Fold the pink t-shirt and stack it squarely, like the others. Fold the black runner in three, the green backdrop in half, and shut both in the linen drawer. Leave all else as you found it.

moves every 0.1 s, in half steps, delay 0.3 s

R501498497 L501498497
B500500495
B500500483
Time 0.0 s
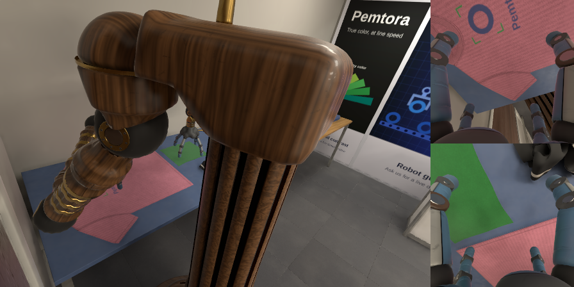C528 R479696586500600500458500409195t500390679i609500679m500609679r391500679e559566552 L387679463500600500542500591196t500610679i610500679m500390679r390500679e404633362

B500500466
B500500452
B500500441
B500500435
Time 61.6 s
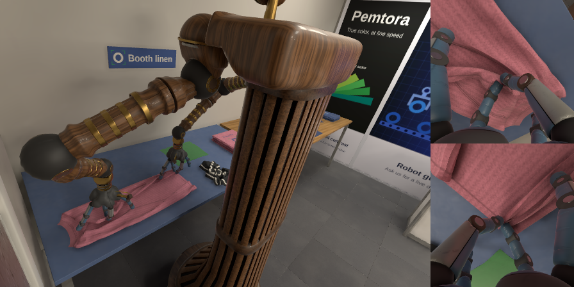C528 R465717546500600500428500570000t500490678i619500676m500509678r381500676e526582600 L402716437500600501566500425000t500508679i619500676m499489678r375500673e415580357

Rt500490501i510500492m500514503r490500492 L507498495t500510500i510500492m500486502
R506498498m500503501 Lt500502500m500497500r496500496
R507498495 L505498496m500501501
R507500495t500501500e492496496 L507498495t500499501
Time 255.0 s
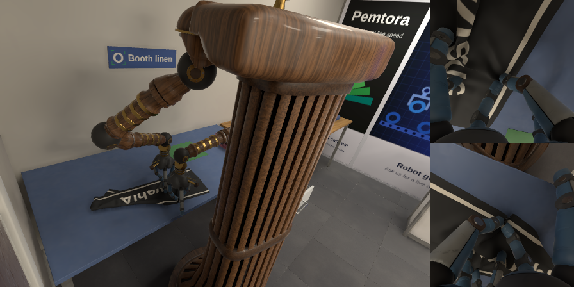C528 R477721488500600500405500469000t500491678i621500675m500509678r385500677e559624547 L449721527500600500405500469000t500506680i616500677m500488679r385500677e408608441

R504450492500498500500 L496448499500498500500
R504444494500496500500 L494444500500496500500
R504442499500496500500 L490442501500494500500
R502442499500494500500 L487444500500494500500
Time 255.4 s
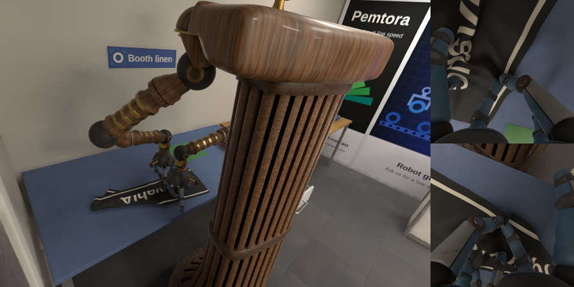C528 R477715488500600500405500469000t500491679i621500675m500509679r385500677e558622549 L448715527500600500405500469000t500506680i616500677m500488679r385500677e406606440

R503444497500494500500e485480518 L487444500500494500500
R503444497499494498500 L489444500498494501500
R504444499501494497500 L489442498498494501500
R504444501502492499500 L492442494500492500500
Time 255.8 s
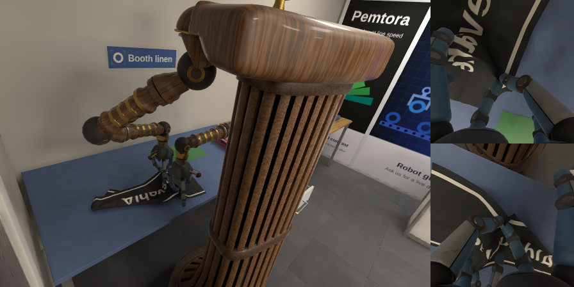C528 R478703487499600500406499466000t500491679i621500675m500509679r385500677e558620553 L445703527500600501406500466000t500506680i616500677m500488679r385500677e402601437

R503442501500490500500 L492442494500492500500
R503442503500490500500 L492442496500490500500
R508442504499492498500 L494442496498490501500
R506442506500492500500e486476520 L492442494498490501500
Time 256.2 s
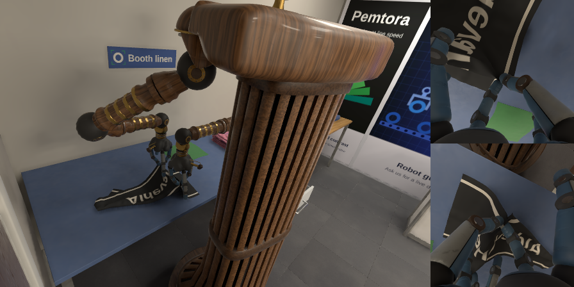C528 R478690487500600500408500461000t500491679i621500675m500509679r385500677e555616556 L442690527500600501408500461000t500506680i616500677m500488679r385500677e399597435

R506444506500490500500 L491442493500490500500
R506444506499490498500 L494444494500492500500
R506448504499492498500 L495450493498492501500
R506456506502492499500 L495456493498492501500
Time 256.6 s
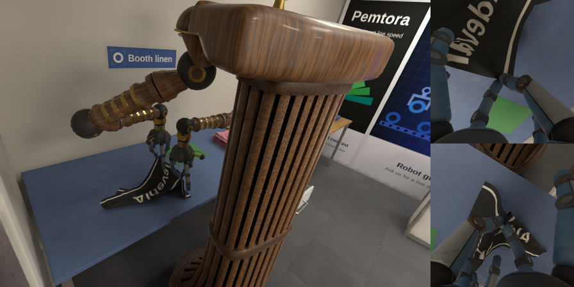C528 R478677488499600500411499455000t500491679i621500675m500509679r385500677e553612560 L440678526500600500411500454000t500506680i616500677m500488679r385500677e396593432

R506466506 L498466494500494500500
R504476505500496500500 L499476496
L501488497
hold
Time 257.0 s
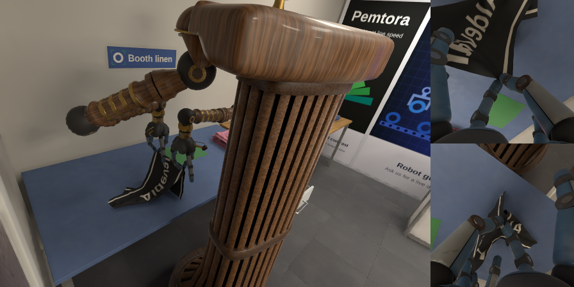C528 R479666490500600500414500449000t500491679i621500675m500509679r385500677e551608564 L438666524500600500414500448000t500506680i616500677m500488679r385500677e394590430

R504500499
hold
hold
L502498499500498500500
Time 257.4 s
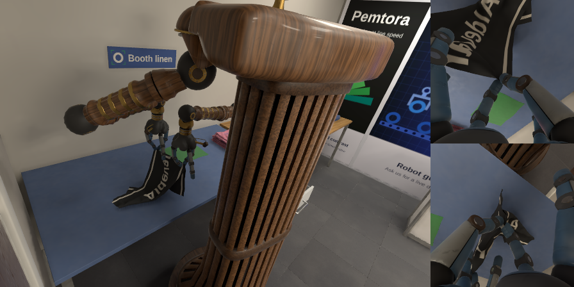C528 R479663490500600500415500447000t500491679i621500675m500509679r385500677e551607565 L438663524500600501415500447000t500506680i616500677m500488679r385500677e394589430

hold
hold
hold
hold
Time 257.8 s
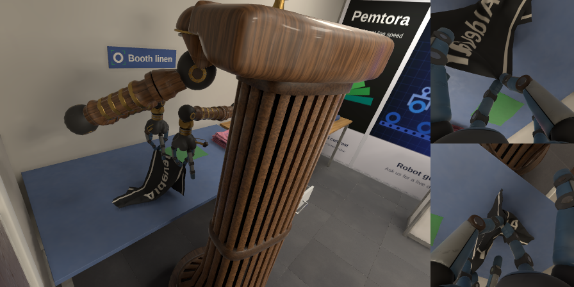C528 R479663490500600500415500447000t500491679i621500675m500509679r385500677e551607565 L437663524500600500415500447000t500506680i616500677m500488679r385500677e394589430

hold
hold
R504498499
hold
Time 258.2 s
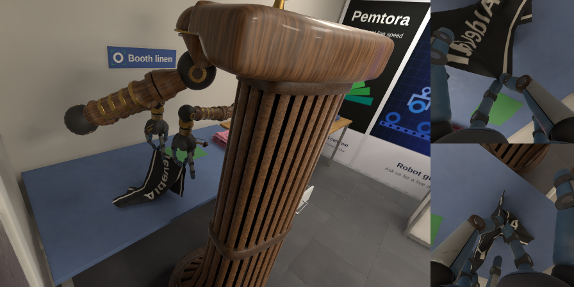C528 R479663490500600500415500447000t500491679i621500675m500509679r385500677e551607565 L437663524500600500415500447000t500506680i616500677m500488679r385500677e394589430

hold
hold
hold
hold
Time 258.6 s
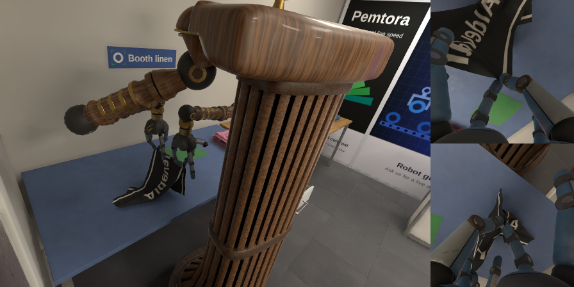C528 R480663490500600500415500447000t500491679i621500675m500509679r385500677e551607565 L437663524500600500415500447000t500506680i616500677m500488679r385500677e394589430

hold
hold
hold
hold
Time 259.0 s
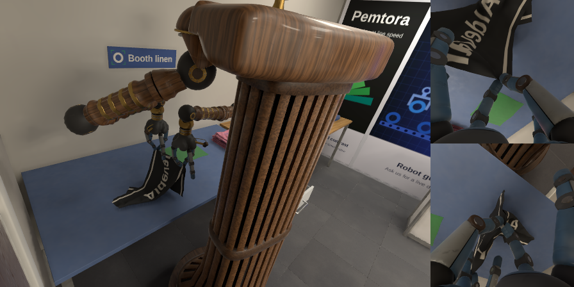C528 R480663490500600500415500447000t500491679i621500675m500509679r385500677e551607565 L437663524500600500415500447000t500506680i616500677m500488679r385500677e394589430

hold
hold
hold
hold
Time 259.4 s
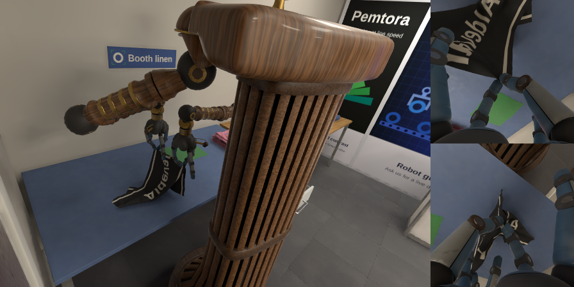C528 R480663490500600500415500447000t500491679i621500675m500509679r385500677e551607565 L437663524500600500415500447000t500506680i616500677m500488679r385500677e394589430

hold
hold
hold
hold
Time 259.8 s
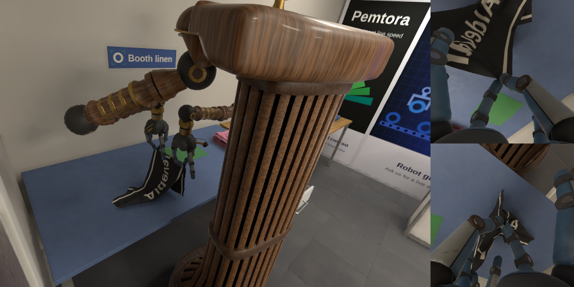C528 R480663490500600500415500447000t500491679i621500675m500509679r385500677e551607565 L437663524500600500415500447000t500506680i616500677m500488679r385500677e394589430

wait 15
R504496499 L504494499
R504490499e497486503 L504488499e498486505
R504480501e497474503 L504478499e498474505
R503470501e498466501 L504470499e499468504
R504462499e500462500 L504462499e501464504
